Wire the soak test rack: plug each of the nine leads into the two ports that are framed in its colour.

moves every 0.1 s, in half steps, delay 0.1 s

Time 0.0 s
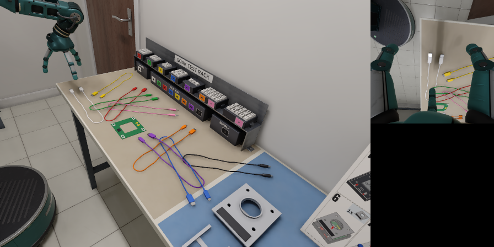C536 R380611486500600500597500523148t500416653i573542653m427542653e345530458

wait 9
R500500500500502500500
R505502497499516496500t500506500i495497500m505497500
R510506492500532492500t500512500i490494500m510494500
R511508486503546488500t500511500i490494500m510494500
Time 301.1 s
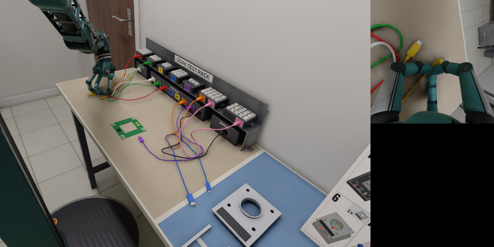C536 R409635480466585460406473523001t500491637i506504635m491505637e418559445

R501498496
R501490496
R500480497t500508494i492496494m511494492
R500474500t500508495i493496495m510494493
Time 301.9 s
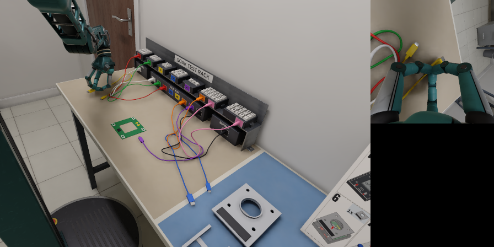C536 R409629479466585459406473523000t500491638i506503636m491505638e418561443

hold
R507492510506504514500
R516486521515512528500
R522480524525522538500
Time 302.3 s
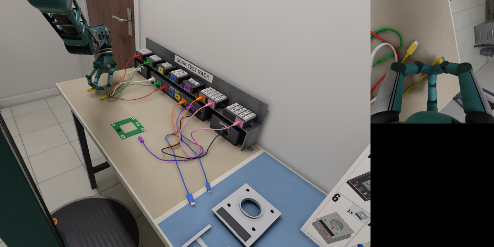C536 R410628481459583463409466524000t500491638i506503636m491505638e419562442

R522476521533532540500
R523470517533542538500t500508494m510494492
R523468514528548535500t500509493i492495493m511494491
R523468514520552534500t500510493i491495492m512493490
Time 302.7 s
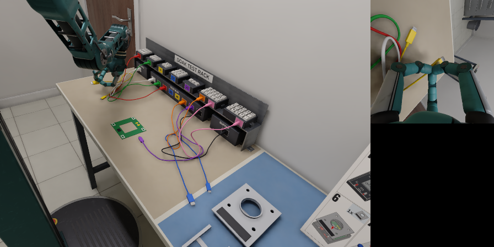C536 R414622486432573496430437534000t500491638i506503636m491505638e429570431

R526472511516556532500
R528480502509560525500t500509493i492495493m511494491
R527488492500562520500t500508494i493496494m510494492
R527492487493564519500i493496495
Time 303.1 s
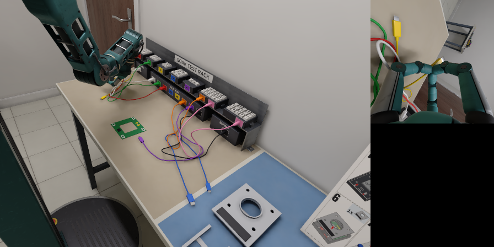C536 R419616489425557534464422550000t500491638i506503636m491505638e434576418

R525490485489564517500
R527490487486564514500
R527490487485564516500
R527490487483562517500
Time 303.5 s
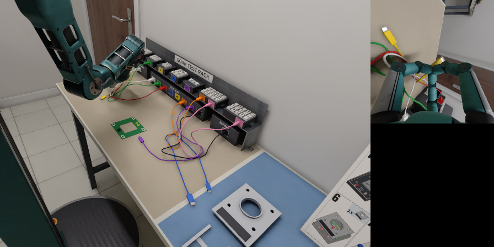C536 R426614487442553562501424565000t500491638i506503636m491505638e432580405

R525490488482562516500
R525490488479562516500
R527488487476562516500
R529488487476560516500
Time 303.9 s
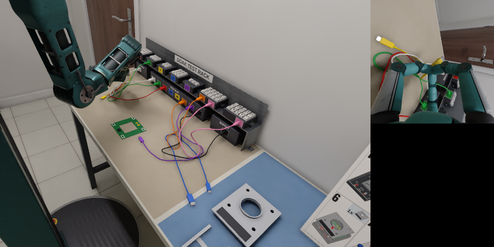C536 R432611484469557576541436565000t500491638i506503636m491505638e428582396

R534492485478560515500
R546500478479562516500
R563506469482564516500
R577512463482564516500
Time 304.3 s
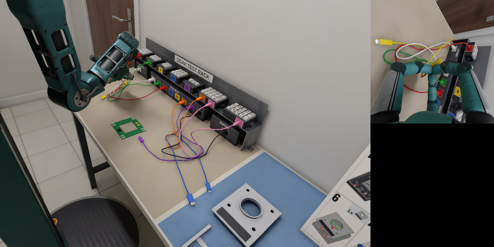C536 R442610480496568573575453547000t500491638i506503636m491505638e426583392

R583516460482562513500
R585518460482562513500
R585518460482564513500
R587520464485562513500
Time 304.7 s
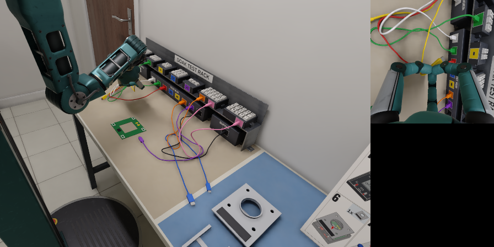C536 R460614471520578560593466512000t500491638i506503636m491505638e426583389

R588524468487560510500
R590536481496552502500
R588546493501544493500i492496494
R576544501504534490500t500509494i491495493m512493491
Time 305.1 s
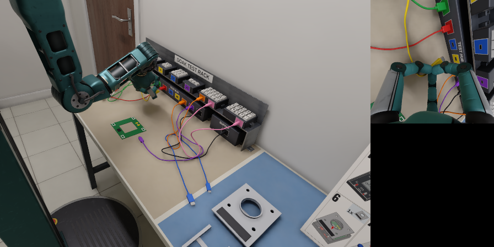C536 R480621465538582542592471474000t500491638i506503636m491505638e428583391

R564538506507526490500t500510493i491495492m513493490
R547526512505516491500
R533514515
R517504511t500509493i492495493m511494491
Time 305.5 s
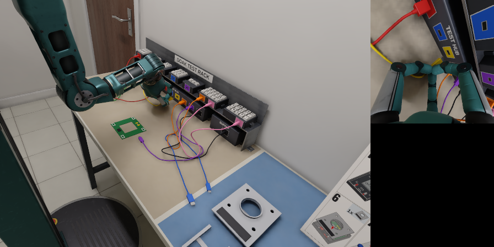C536 R493628466549579538585467458000t500491638i506503636m492505638e431582393

Rt500508494i493496494m510494492
hold
hold
hold
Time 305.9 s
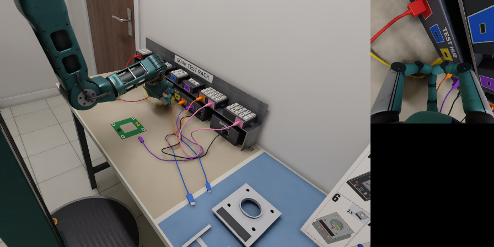C536 R495628467549578538585467458000t500491638i506503636m491505638e432582394

hold
R504502507499502499500
R509504511500504497500
R509502511
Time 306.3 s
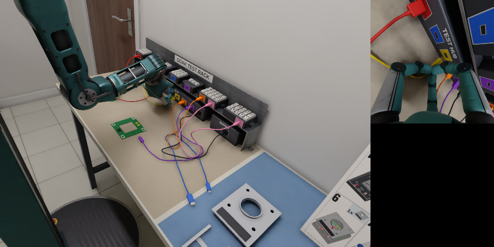C536 R495629468550578537584466458000t500491638i506503636m491505638e432582395

R509500508
R507500507
R507500504
hold
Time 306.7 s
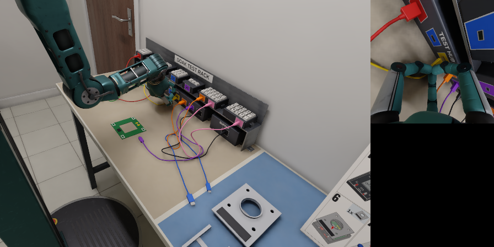C536 R497629470551578537584466457000t500491638i506503636m491505638e434582396

hold
Rt500509494i492495493m511494491
Rt500510493i491495492m512493490
hold
R506498506
R511498508
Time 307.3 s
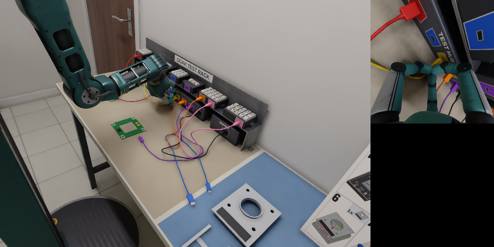C536 R497629470551578537584466457000t500491638i506503636m491505638e434582396

R516496512
R519496515
R520496517
R522498515
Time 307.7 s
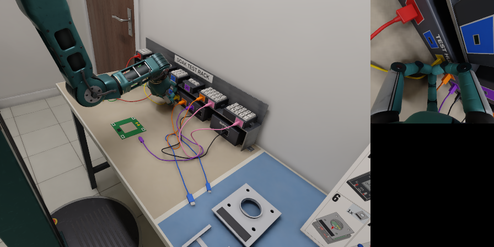C536 R498629471550579536584466457000t500491637i506503636m491505638e436581398

R526496519
R529496522
R529496522
hold
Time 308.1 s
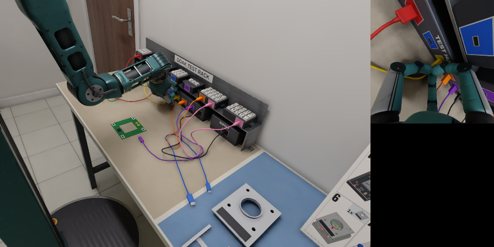C536 R498629471549579536584467458000t500491637i506503635m491505637e437581399

R519498512
R510500507
R504502501
R499502499
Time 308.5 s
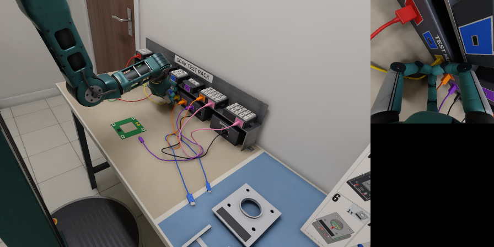C536 R498628471550578537584466457000t500491637i506503635m491505637e436581398

R499502499
hold
Ri491495493
Rt500508495i493496495m510495493
Ri494496495
R497502497t500504496i497498497m506497495
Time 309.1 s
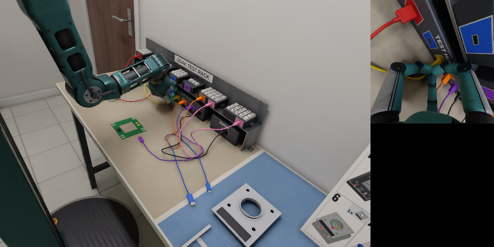C536 R498629471551578537584466457000t500491637i506503636m492505638e435581397

R496502496t500497498i504502499m499500497
R493502493t500493499i508505501m495503499
R491500492t500492500m493504500
R487494490
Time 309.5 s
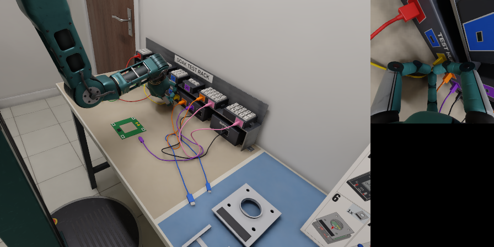C536 R497629470551578537584466457009t500487636i511506636m489506636e434582396

R480490486
R468478475i501501500m499500500
R461468468
R471476478
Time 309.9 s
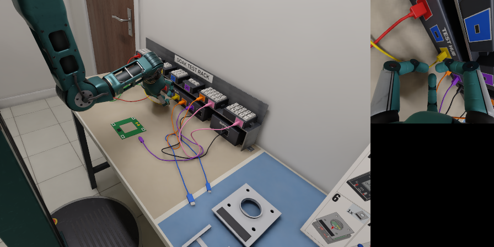C536 R492625465551578537584466457017t500483636i514508637m485509637e430582393

hold
R500500500
hold
hold
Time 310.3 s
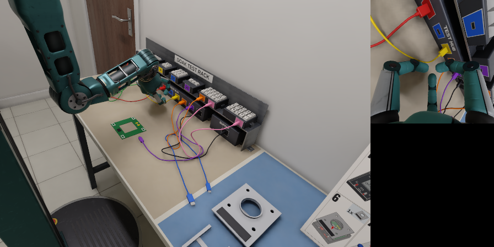C536 R489623464551578537584466457017t500483636i514508637m485509637e427583390

hold
R500494500
R500482500e501482501
R500466500e500464500
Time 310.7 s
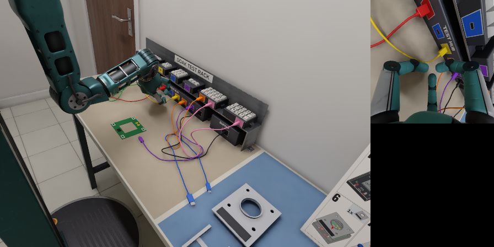C536 R489622464551578537584466457017t500483636i514508637m485509637e427583390

R500454500e501456501
R500450500e501458501
R500452500e501458501
R500462500e500458500
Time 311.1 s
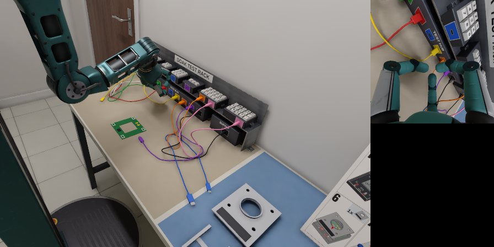C536 R489612464551578537584466457017t500483636i514508637m485509637e428574390

R500478500e499464499
hold
hold
hold
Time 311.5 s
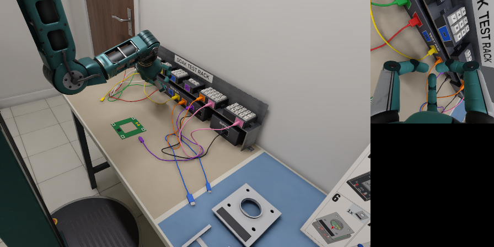C536 R489608464551578537584466457017t500483636i514508637m485509637e427567390

hold
hold
R485502507497482500500
R466508518497464500500
R452512524496446499500
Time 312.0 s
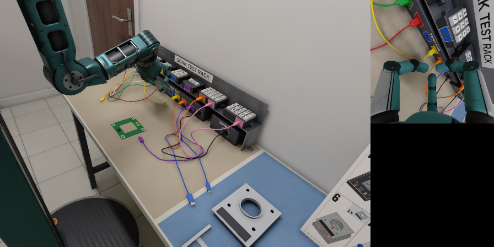C536 R488609464549578539586466462017t500483636i514508637m485509637e428568390

R443514528496434499500
R438514527497430497500
R438514521497430497500
R437514517497430494500
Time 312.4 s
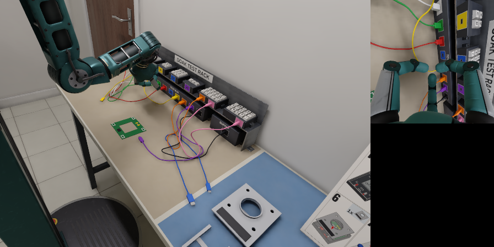C536 R476611470529579555593463504017t500483636i514508637m485509637e430567393

R437514517498430493500
R438516513501430493500
R439516511504430490500
R439514508510432487500
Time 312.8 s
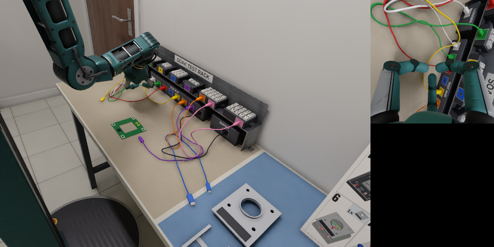C536 R461615474501579562576459550017t500483636i514508637m485509637e432567396

R441512507511432486500
R444510504512432487500
R449504504512432487500
R452498501514432486500
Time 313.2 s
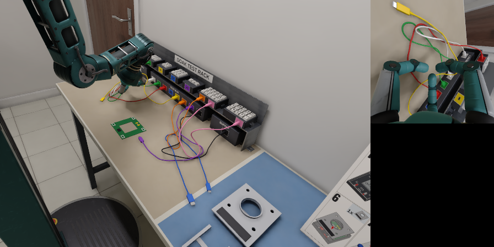C536 R448618475477575562538448576017t500483636i514508637m485509637e431567398

R455494501515432487500
R458494501514432488500
R458498501510430487500
R460504501504430490500
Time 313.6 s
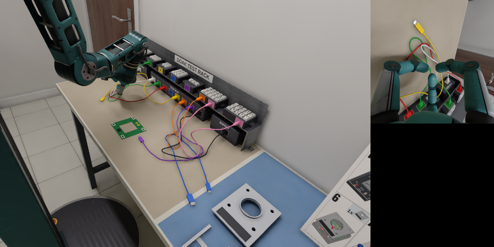C536 R437617475454572552492438578017t500483636i514508637m485509637e431566401

R465508499497432492500
R465512499491432492500
R462514499490430490500
R460514498487432490500
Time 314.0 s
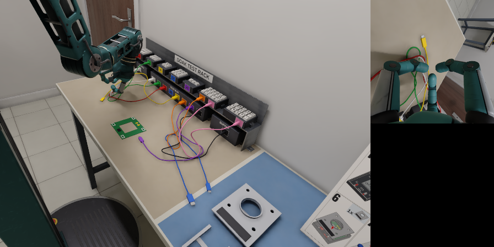C536 R428619474439576523450441563017t500483636i514508637m485509637e432564410

R459516497486432489500
R460516498490432490500
R460516501493432493500
R462518502499430499500
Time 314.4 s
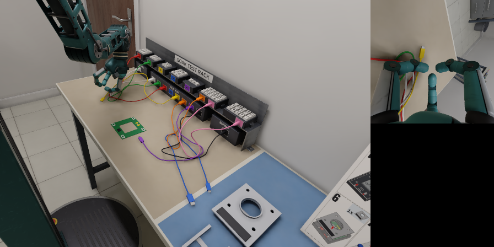C536 R420622473443581484420451534017t500483636i514508637m485509637e429559423

R465522505504432501500
R472520503504446501500
R480518503504462501500
R490524502501480501500
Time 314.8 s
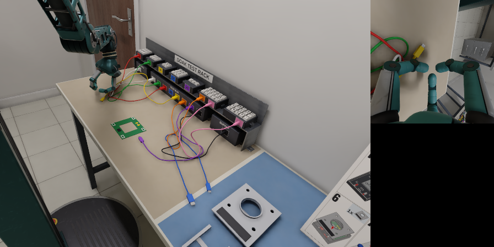C536 R413627473458581460413451492017t500483636i514508637m485509637e423556430

R497528500
R499518499t500501500
R498508496
R497502492
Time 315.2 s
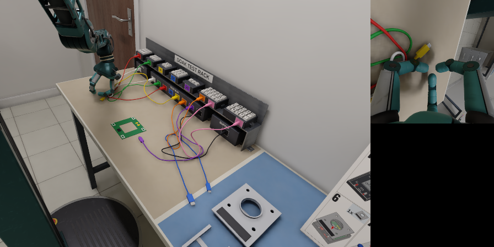C536 R412631473461581456415451484017t500483636i514508637m485509637e421554433

R493500487
R485500478
R481500471
R480500466
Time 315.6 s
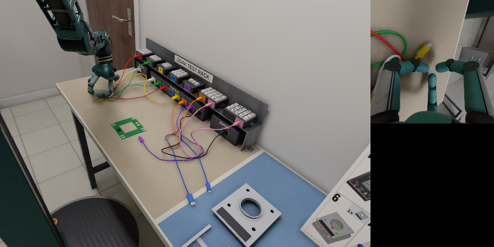C536 R410632470461581457414451484017t500484636i514508637m485509637e421556429

R478500468
R478500468t500499501
R481500471
R488500480
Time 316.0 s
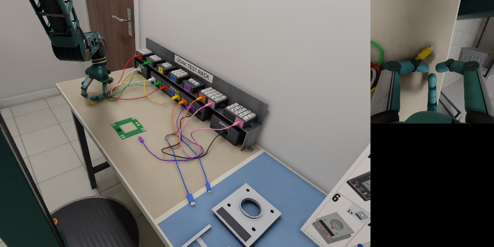C536 R405632463461581457414451484017t500484636i514508637m485509637e419560421

R496498493
R500484500
R503474503500498497500
R517480514500494486500
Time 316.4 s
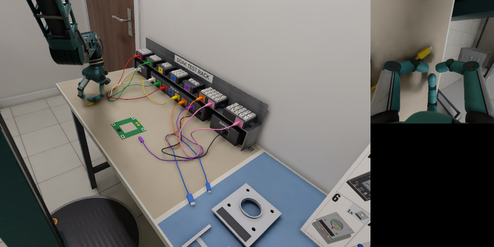C536 R404630461461581457414451484017t500483637i514508637m485509637e419561419

R532494528499490472500t500500499
R535500530498488468500
R530502526498488473500
R524502521500492480500
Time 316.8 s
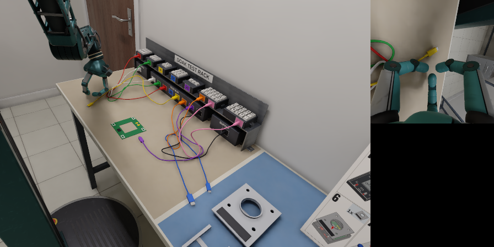C536 R410628465478586454409465479017t500483636i514508637m485509637e417559424

R517500514500494486500
R507500507500498492500
hold
R500500500
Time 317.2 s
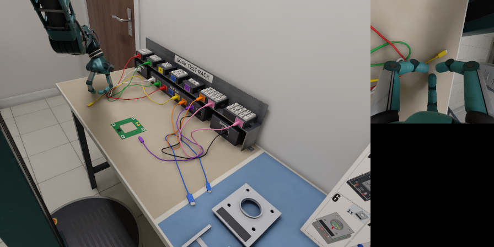C536 R414628468490588453406476475017t500483636i514508637m485509637e415556428

hold
R500500497
R500504489500504500500
R497510477500510500500
R494514463497518500500
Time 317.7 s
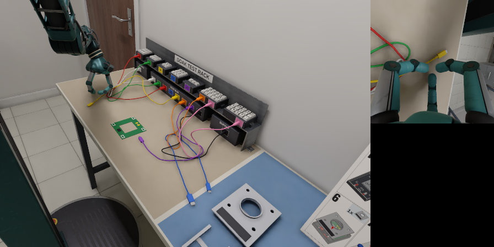C536 R414629467489588453406476476017t500483636i514508637m485509637e415557427

R493516455497522500500
R495520465497518500500
R497520477499512501500
R498518490
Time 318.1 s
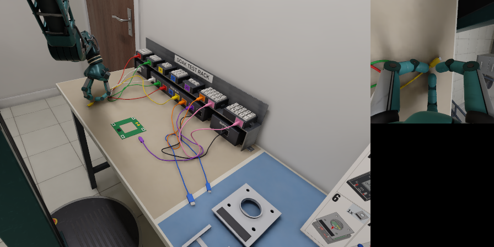C536 R412632459483587454404476490017t500483636i514508637m485509637e417560422

R500516497
hold
R500504500
hold
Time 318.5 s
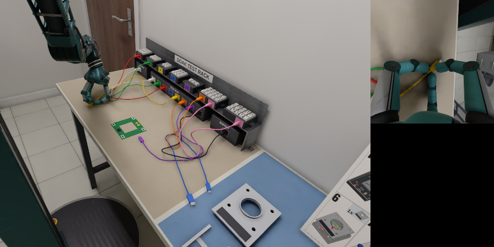C536 R412635458481587454404475492016t500483636i514508637m486508636e417560421

Rt500500501
Rt500502501i497498500m502499501
R500504500t500505501i495497500m504498501
R500506500499500499500
R501506499t500505500i495497500m504497500
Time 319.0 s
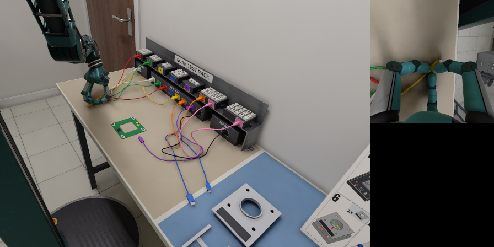C536 R412635459481587455404475492010t500487637i511506637m488507637e417560421

Rt500505500i495497500m504497500
Rt500505500i495497500m504497500
Rt500501498i498499498m502499498
Rt500504495i495497495m507496494
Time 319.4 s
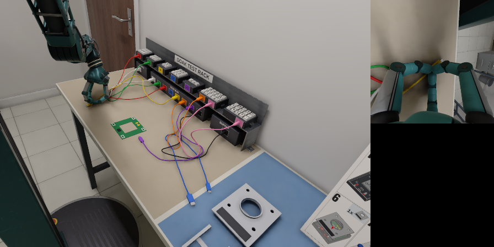C536 R412635459482587455403475492003t500490638i507504637m490506638e417560422

Rt500507493i492495492m510494491
Rt500508494m511494491
Ri492495494
R503496494m510494493
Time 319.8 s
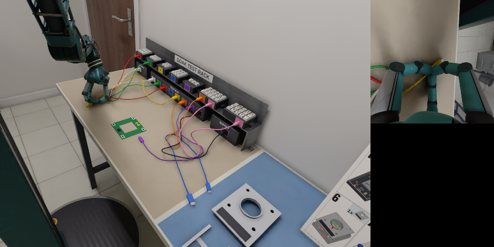C536 R412635459482587455403475492001t500491636i506503634m491505636e417560422

R503488494
R501480499t500506496i493496496m509495494
R500476500i495497497m507496495
R500478500t500506497
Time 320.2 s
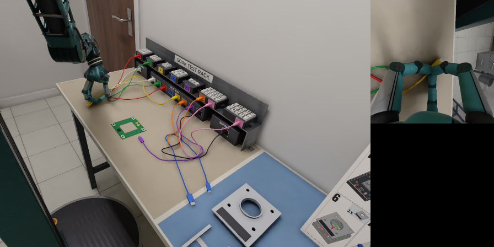C536 R412632458482587454403476492000t500490636i505503635m491505636e417560421

R500484500i494497496
R500492500
hold
hold
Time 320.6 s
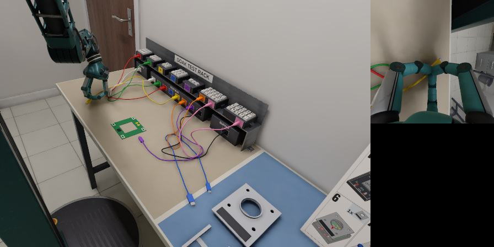C536 R412629458482587454403476492000t500491637i505503635m491505637e417561420

hold
R500490500e500490500
R500472500e500474500
R500458500e501462499
R500454500e500460497
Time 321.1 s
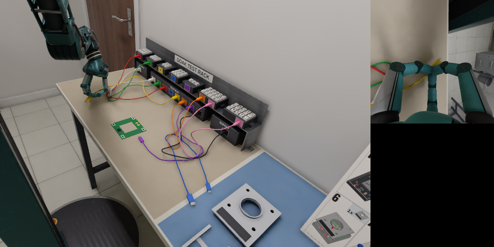C536 R412625458482587454403476492000t500491637i505503635m491505637e417558420

R500456500e500460497
R500464500e500460500
R500480500e499468501
hold
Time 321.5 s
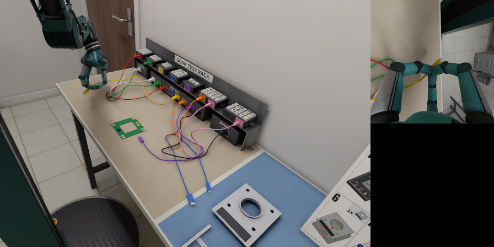C536 R412616458482587454403476492000t500491637i505503635m491505637e417550420

hold
R500500500
hold
hold
R503496506503512503500
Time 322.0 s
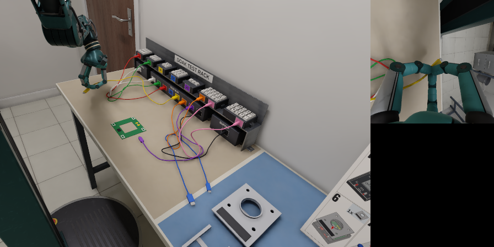C536 R412616458482587454403476492000t500491637i505503635m491505637e417548420

R506492511506528508500
R510488518509546514500
R513484524512560520500
R515482528515564522500
